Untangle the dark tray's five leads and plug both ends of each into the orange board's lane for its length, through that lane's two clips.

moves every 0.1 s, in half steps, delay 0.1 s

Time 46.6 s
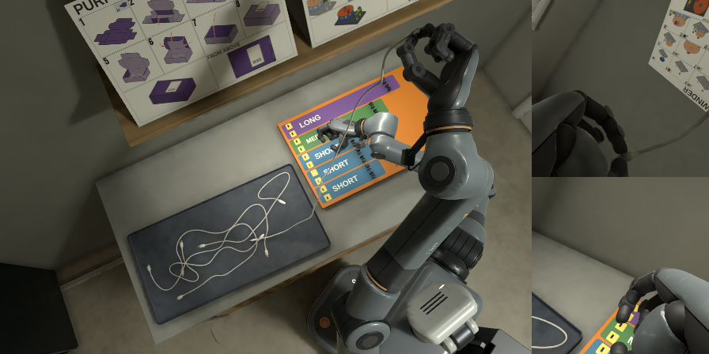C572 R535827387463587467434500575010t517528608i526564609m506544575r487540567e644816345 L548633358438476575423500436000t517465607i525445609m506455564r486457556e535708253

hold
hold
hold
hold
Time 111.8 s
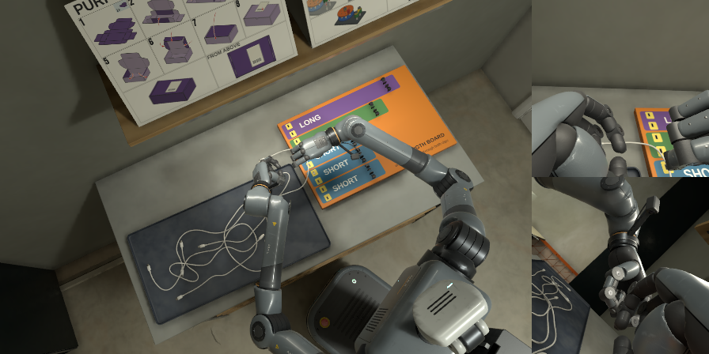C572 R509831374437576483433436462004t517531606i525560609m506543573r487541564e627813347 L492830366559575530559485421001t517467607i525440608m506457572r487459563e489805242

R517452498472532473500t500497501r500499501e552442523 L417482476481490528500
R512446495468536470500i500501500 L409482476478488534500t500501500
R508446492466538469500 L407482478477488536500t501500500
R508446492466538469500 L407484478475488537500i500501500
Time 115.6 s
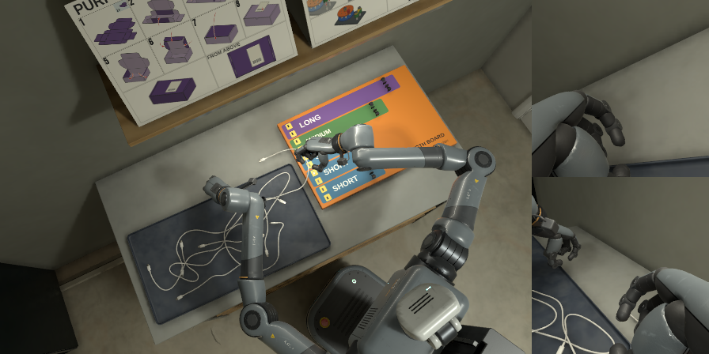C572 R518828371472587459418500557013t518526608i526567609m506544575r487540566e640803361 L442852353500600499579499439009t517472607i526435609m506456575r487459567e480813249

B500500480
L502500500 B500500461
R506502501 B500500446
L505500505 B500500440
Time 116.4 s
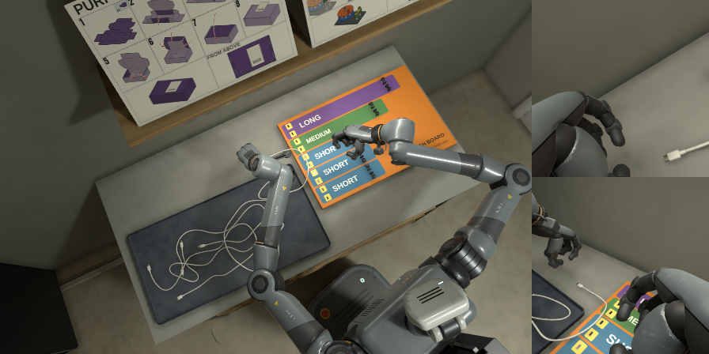C572 R550829384463587466433500574013t518526608i526567609m506544575r487540566e666803346 L472852384500600499563499422009t517472607i526435609m506456575r487459567e485813274

R494500499 L493502496
hold
hold
hold
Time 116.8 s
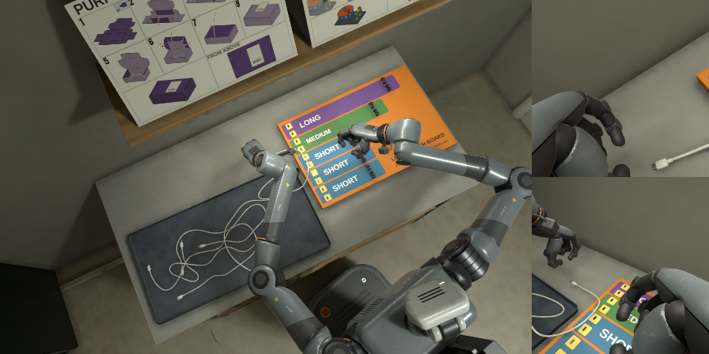C572 R551829384463587467434500575013t518526608i526567609m506544575r487540566e668803345 L473852385500600499562499421009t517472607i526435609m506456575r487459567e485813275

hold
hold
hold
L500504500t500501500
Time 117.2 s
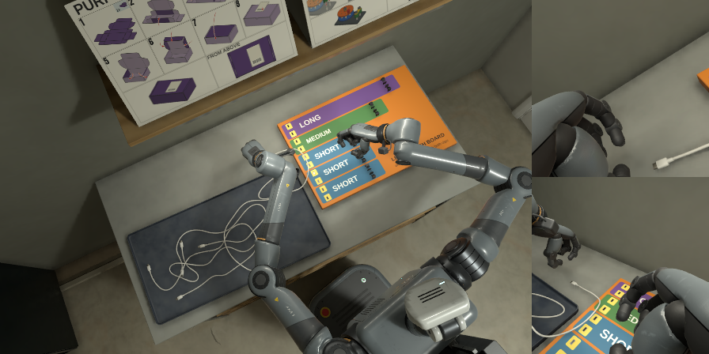C572 R551829384463587467434500575013t518526608i526567609m506544575r487540566e668803345 L473852385500600499562499422009t517472607i526435609m506456575r487459567e485813275

L503522505501500496500t500499500i500502500
L504544511503502495500t501497499i500504499m500500498r500500498
L503558515504502493500t500499500i500501500m500499500r500501500
L503560515504502493500i500499500m500500501
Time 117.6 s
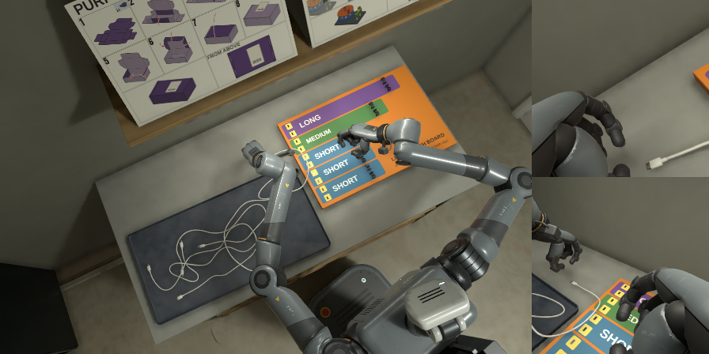C572 R552829384463587467434500575013t518526608i526567609m506544575r487540566e668803345 L474857386502600500561499421008t518471607i525437609m506456574r487459567e487815276

L503554513504502493500m500500501r500500501
L504546509503500495500
L503536505503500497500
L500528500
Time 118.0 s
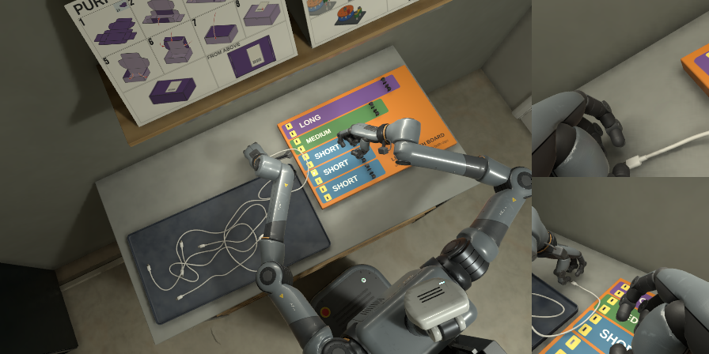C572 R551829384463587467434500575013t518526608i526567609m506544575r487540566e668803345 L475868389507600502560497420008t517471607i525436609m506456575r487460567e491819278

R498500500 L500516500
hold
hold
hold
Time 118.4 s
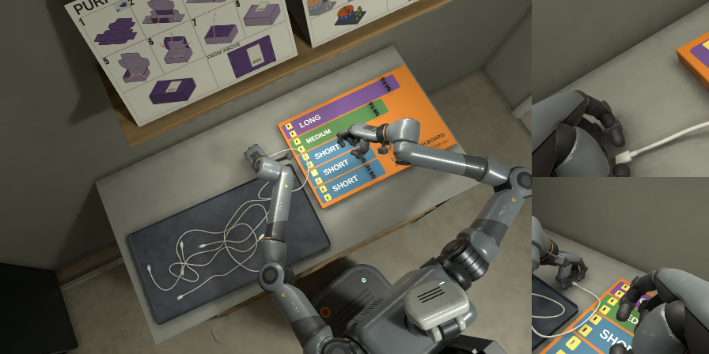C572 R551829384463587467434500575013t518526608i526567609m506544575r487540566e668803345 L475873390508600503560497420008t517471607i525436609m506456575r487460567e493820278

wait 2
Lt500495500i500505500
L500502500
hold
Li500505500
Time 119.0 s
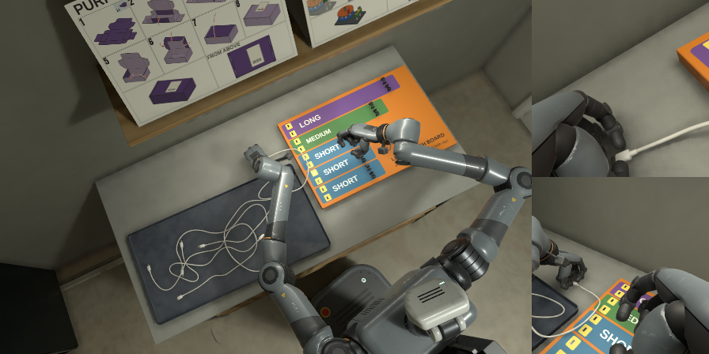C572 R551829384463587467434500575013t518526608i526567609m506544575r487540566e668803345 L475873390508600503560497420003t517468607i525440609m506456575r487460567e493820278

Lt500499500
Lt500501500i500502500
Lt500498498i500502498m500500499r500500499
Lt501494496i500506496m500500497r500500497
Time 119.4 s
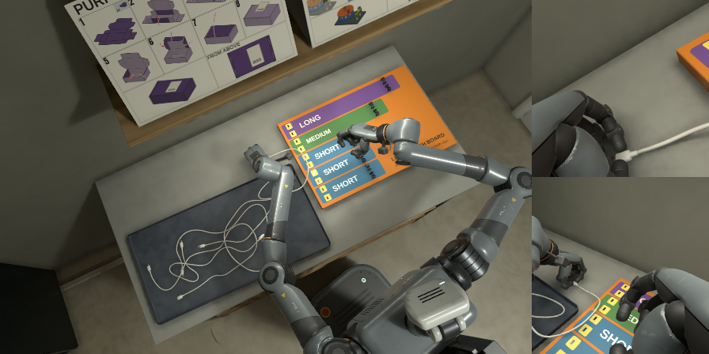C572 R551829384463587467434500575013t518526608i526567609m506544575r487540566e668803345 L475873390508600503560497420001t517467608i525443609m506456575r487460567e493820278

Lt501490495i499509495
Li499508495m500500497r500500497
Lt502491497i499509495m500500497r500500497
Li499510495m500500497r500500497
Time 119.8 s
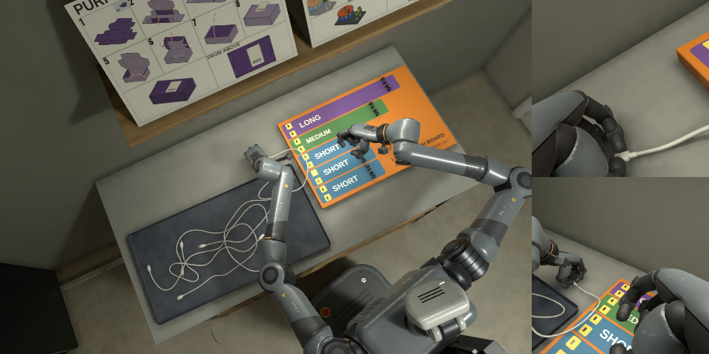C572 R551829384463587467434500575013t518526608i526567609m506544575r487540566e668803345 L475873390508600503560497420000t517464605i525444608m506456571r487459563e493820278

Lm500500497r500500497
R500500500 Li499510494m500500497r500500497
hold
Lm500500497r500499497
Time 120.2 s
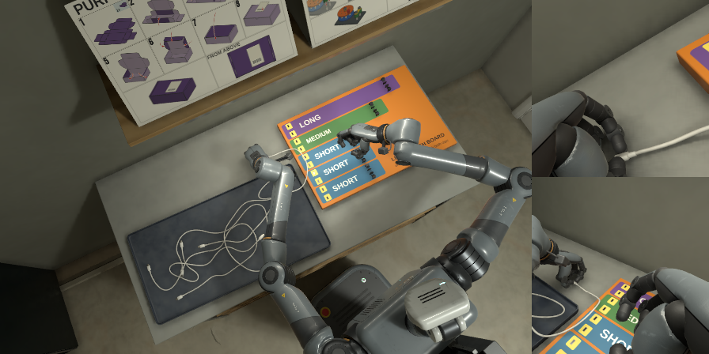C572 R551829384463587467434500575013t518526608i526567609m506544575r487540566e668803345 L475873390508600503560498420000t517464605i525444609m506456568r487459560e493820278

hold
hold
R473500500503498505500 L499486498i499511493m500499498r500499499
R447500498507496512500 L499464498
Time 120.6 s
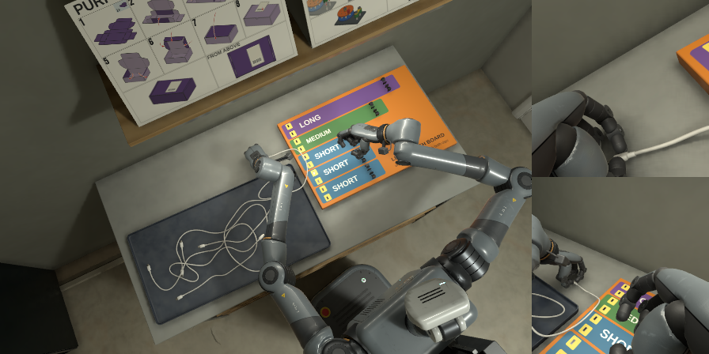C572 R551829384462587467434499575013t518526608i526567609m506544575r487540566e668803345 L475873390508600503560497420000t517464606i525444609m506456565r487458557e493820278

R425502497510494517500 L500450500
R413502496514492520500 L505448495500500498500
R407500494515492522500 L513444489505498489500
R405502494515494522500 L521438482512496476500
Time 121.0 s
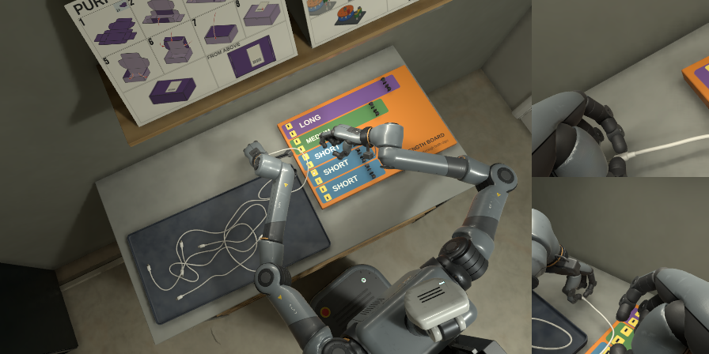C572 R534829384453584472431485571013t518526608i526567609m506544575r487540566e659812350 L476862389510599504560497420000t517464606i525444609m506455564r486458557e490818277

R407502494513494522500 L530434470517496465500
R413502496514494520500 L538430462518496457500e460518445
R431500496511496515500 L545432457519496453500
R451500497507496512500 L552438455520496449500
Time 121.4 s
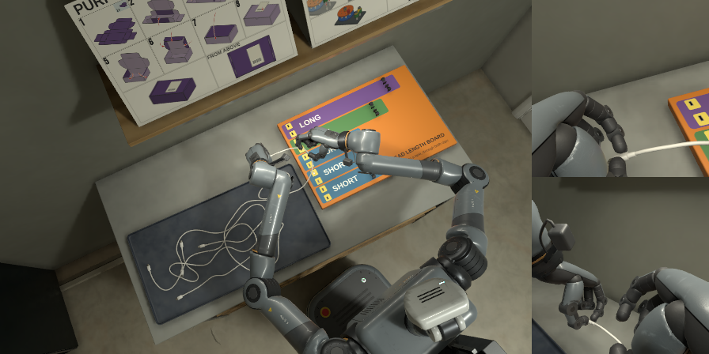C572 R514830383443579478431468565013t518526608i526567609m506544575r487540566e644823354 L484847383535592517562491422000t517464606i525444609m506455564r486458557e482820267

R477502501504498507500 L561450451523494448500
L565462452522494450500t503492498i499511491
L555474458518496457500
L540484470512498468500
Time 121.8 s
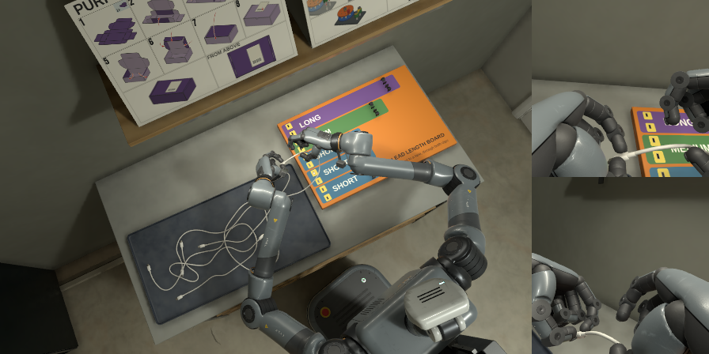C572 R509830383440578479431464563013t518526608i526567609m506544575r487540566e638826354 L498836373564570533560482422000t517464606i525444609m506455564r486458557e479831254

L520492484506500483500
L507498497
hold
R498500500 L500500500
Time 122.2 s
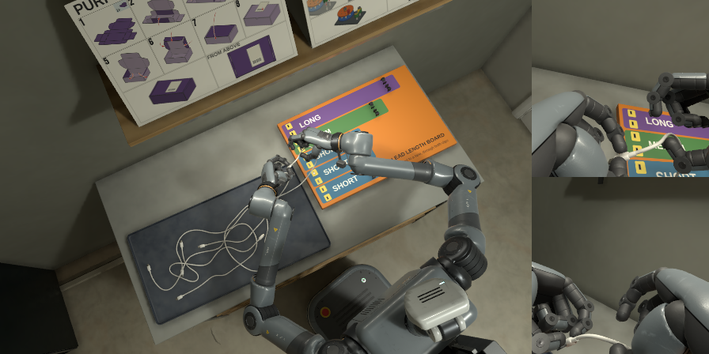C572 R509830383440577479431464563013t518526608i526567609m506544575r487540566e638826354 L502835370571561536558479422000t517464606i525444609m506455564r486458557e480837249

R497500497500500502500
R490506489497494505500t500502499i500497499
R484514480496486509500t500501500i500499500
R482514473495484511500t500502499i500497499
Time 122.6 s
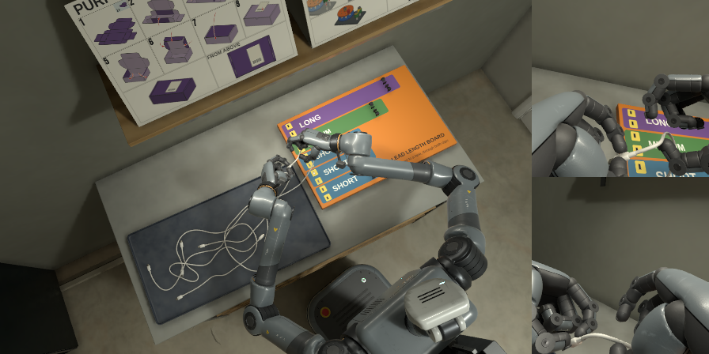C572 R507831381439575476430463561012t518527607i526566609m506544575r487540566e638827354 L502834370571561536558479421000t517464606i525444609m506455564r486458557e480837249

R484510472496488509500t499500500i500501500
R488502471
R492496471 L500500498
R496496483t500499500
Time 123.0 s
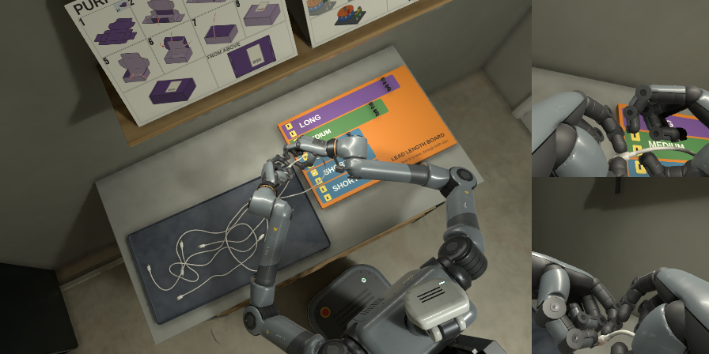C572 R504832375437572470428460557011t517527607i526566609m506544575r487540566e637829353 L502835370571561536558479421000t517464606i525444609m506455564r486458557e480837249

hold
Lt502493498i499512490
hold
L500500500
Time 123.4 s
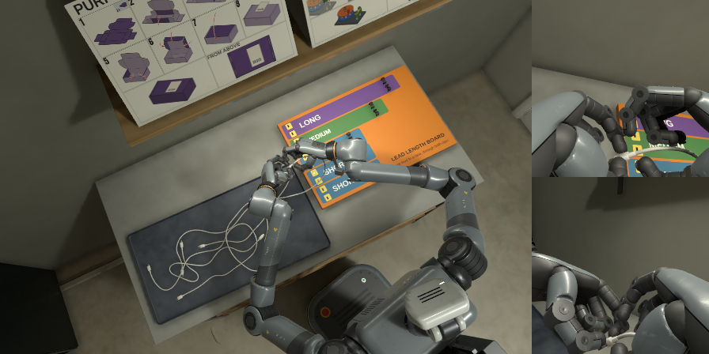C572 R504832374437572470428460557012t517527607i526566609m506544575r487540566e636830353 L502835370571561536558479421000t517464606i525444609m506455564r486458557e480837249

hold
hold
hold
R495506495501498504500t500504500i499495500
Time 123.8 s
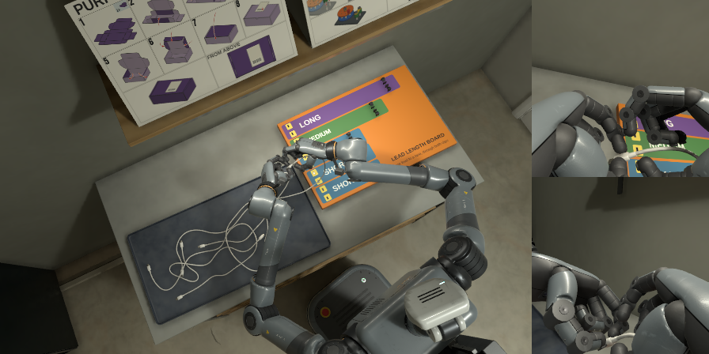C572 R504832374437572470428460557012t517527607i526566609m506544575r487540566e636830353 L502835370571561536558479421000t517464607i525444609m506455564r486458557e480837249

R488512489503496507500t501503499i500497499
R492510492t500501500i500499500
Rt500502500i499496500
Rt500502501
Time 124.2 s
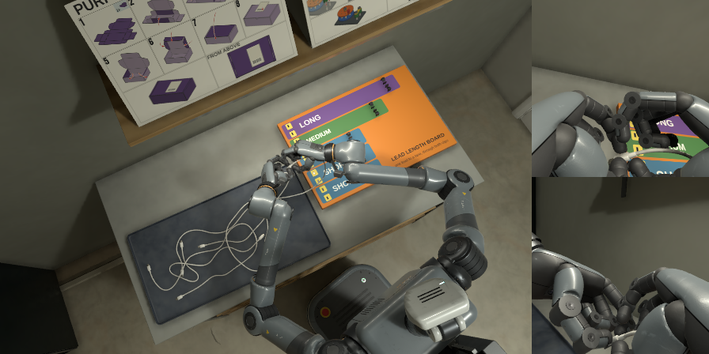C572 R502833372435570470428458555008t517529607i525563608m506544575r487540566e636832352 L501835370571561536558478421000t517464607i525444609m506455564r486458557e480837249

Rt500503501
Rt500503500i499495500
Rt500504500
Rt501499499i500495500
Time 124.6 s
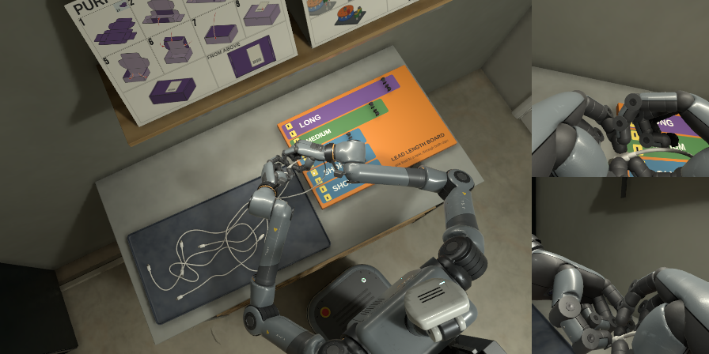C572 R502833373435570470428457555005t517531608i525560609m506544575r487540566e636831352 L502835370571561536558478421000t517464607i525444609m506455564r486458557e480837249

Rt501499499i500494499
hold
Ri500494499
Ri500494500
hold
Ri500494499
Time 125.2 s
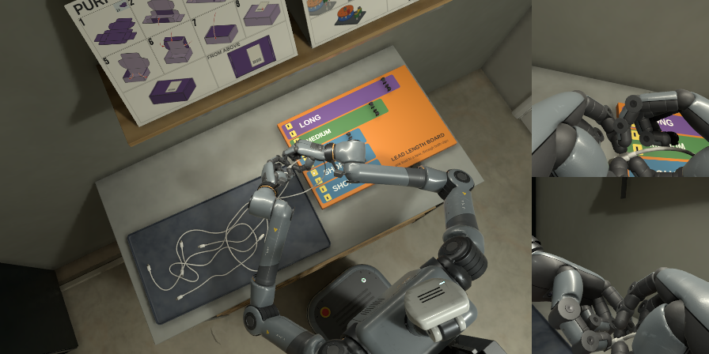C572 R502833373435570470428457555005t516529608i525557610m506544575r487540566e636831352 L502835370571561535558478421000t517464607i525444609m506455564r486458557e480837249

Ri499494499
Ri499494498
hold
Rt501506498i500496497
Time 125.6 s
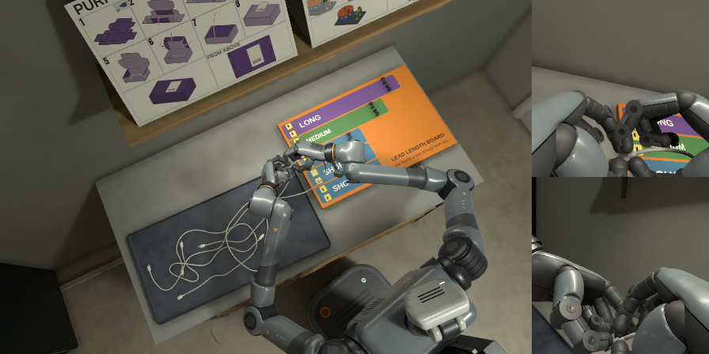C572 R502833372435570470428457555001t517530607i524551609m506544575r487540566e636831352 L502835370571561536558478421000t517464607i525444609m506455564r486458557e480837249

Rt501512496i499492494m500500497r500500498
Rt500500501i500498500m500500501r500500501
Rt501505499i500495498m500499500r500501500
Rt502511496i499490494m500500498r500501498
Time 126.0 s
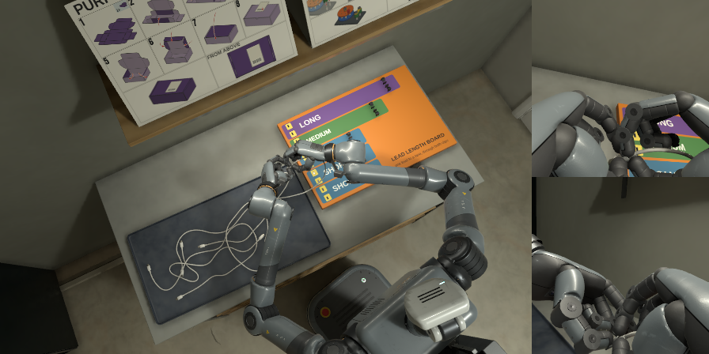C572 R502833372435570470428457555000t517532607i524549608m506544573r487540565e636831352 L502835370571561536558478421000t517464607i525444609m506455564r486458557e480837249

Rt503518491i499485488m500500497r500500497
Rm500500497r500500497 Lt502493499i499513489
Ri499484488m500500497r500500497
Rm500500497r500500497
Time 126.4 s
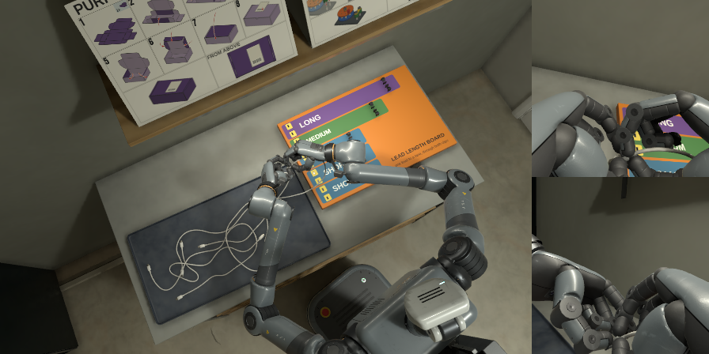C572 R502833372435570470428457555000t517532607i524549609m506544572r487540564e636831352 L502835370571561536558478421000t517464606i525444609m506455564r486458557e480837249

Rt503518492m500500497r500500497
hold
Rt503519491i499484487m500500497r500501497
hold
hold
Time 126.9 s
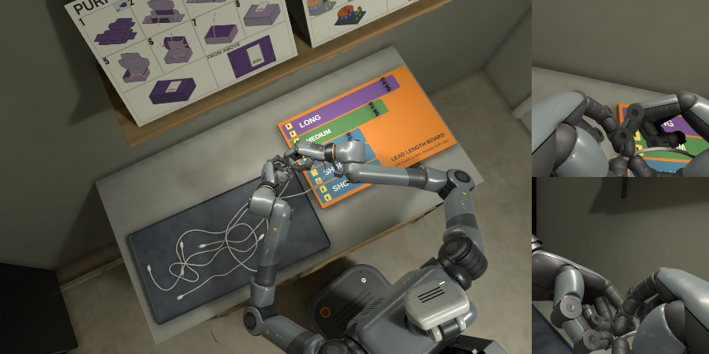C572 R502833372435570470428457555000t517533608i524549609m506544568r487541559e636831352 L501835370571561536558478421000t517464607i525444609m506455564r486458557e480837249

Rm500500497r500501498 L500500500
hold
hold
hold
Lt501494499i499512490
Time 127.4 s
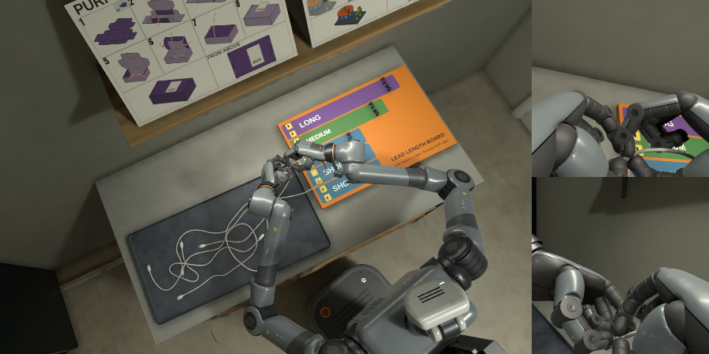C572 R502833372435570470428457555000t517533608i524549609m506544564r486542556e636831352 L501835370571561536558478421000t517464607i525444609m506455564r486458557e480837249

Lt501497500i500506496
Lt500501500i500499500
hold
Lt500502500i500498500
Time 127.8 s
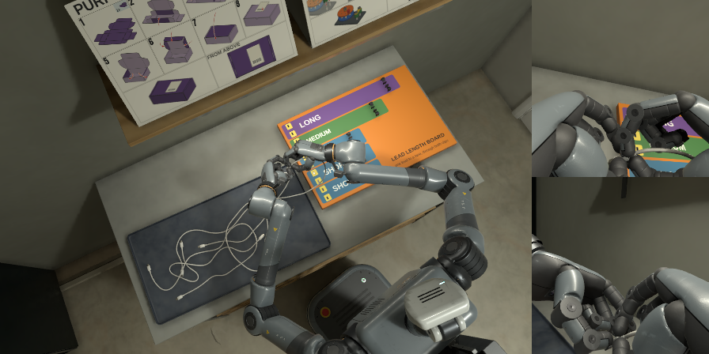C572 R502833372435570470428457555000t517533608i524549609m506544564r486542556e636831352 L501835370571561536558478421000t517464607i525444610m506455564r486458557e480837249

Lt500503500i500498499
Lt500505500i500497499
R498502500 Lt501508502i501493499m500501504r500501504
Lt501507501m500502507r500502506
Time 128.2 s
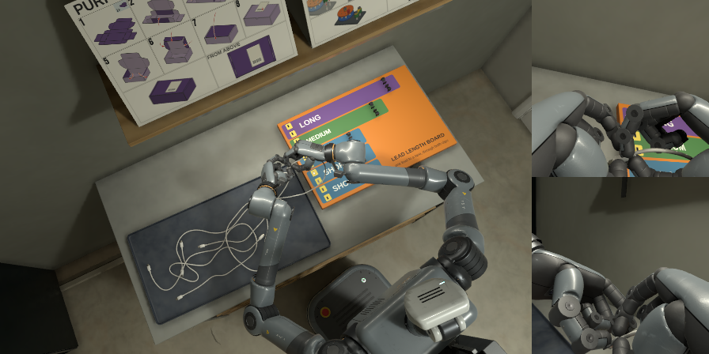C572 R502833372435570470428458555000t517533608i524549609m506544564r486542556e636832352 L501835370571561536558479421002t517467607i525441609m506455564r486458557e480837249

Lt500502501m500502507r500502507
Li500499500m500500506r500501505
Lm500499505r500500504
Li500501500
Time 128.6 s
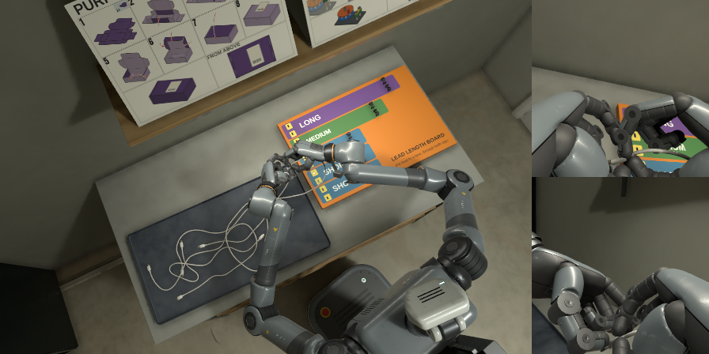C572 R502834372435570470428458555000t517533608i524549609m506544564r486542556e635832352 L501835370571561536558479421009t517472608i526435609m506457571r487460564e480837249

hold
Lr500500501
hold
R507502504 L491490494
R519504509 L477476486
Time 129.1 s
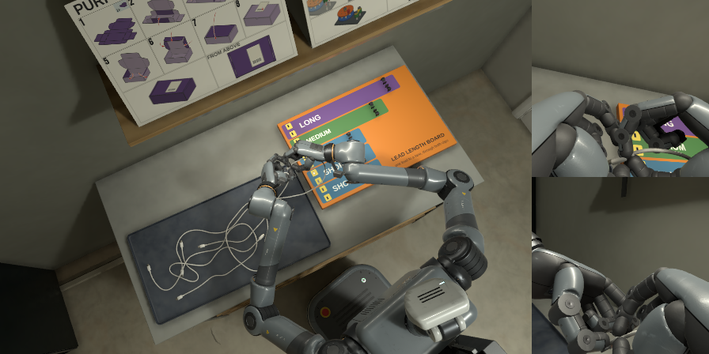C572 R502834372435570470428458555000t517533608i524549609m506544564r486542556e635832352 L501835370571561536558479421009t517471608i526436609m506456575r487460567e480837249

R524504512 L469470482
R520504511 L469472484
R513504507 L478482489
R506502501
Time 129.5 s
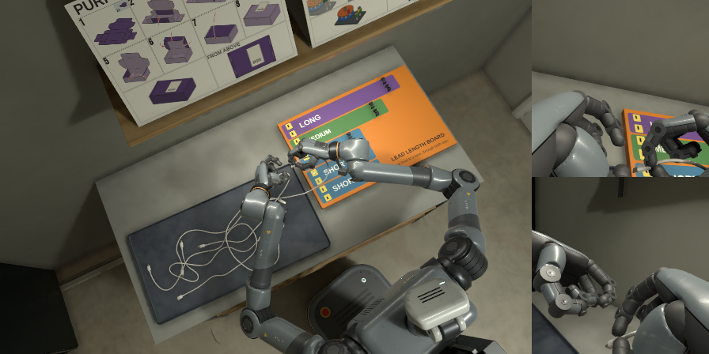C572 R506834375435570470428457555000t517533608i524549609m506544564r486542556e640830352 L496830367571561536558479421009t517471608i526436609m506456575r487460567e478835247

R502500500
hold
hold
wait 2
R504500501 B500500502
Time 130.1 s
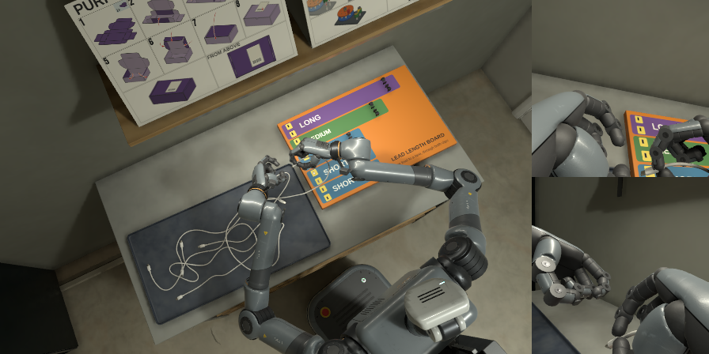C572 R507835375435570470428458555000t517533608i524549609m506544564r486542556e640830351 L494829366571561536558478421009t517471608i526436609m506456575r487460567e477834247

R507500504 L497498497500498500500 B500500505
R507500504500502500500 L491498494 B500500509
R507500504 L488500489500498500500 B500500512
R511500507500502500500 L486500489500496500500 B500500515
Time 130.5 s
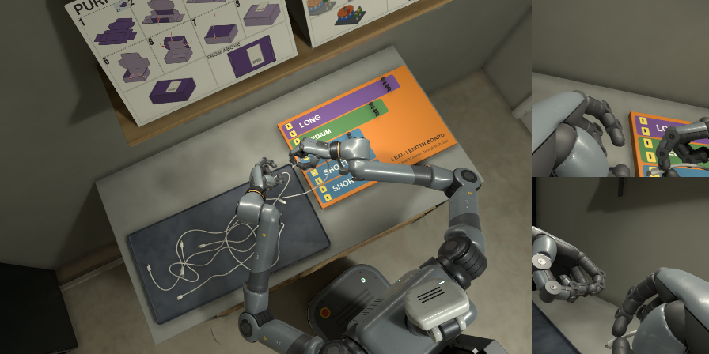C572 R506835374436570470428458555000t517533608i524549609m506544564r486542556e640829352 L491828364570561537560479423009t517471608i526436609m506456575r487460567e477834245

R518498510500504500500 L486500489 B500500517
R523500514500506500500 L490500491500498500500 B500500519
R529500517500506500500 L494500492 B500500520
R532500520500508500500 L495500495500498500500 B500500521
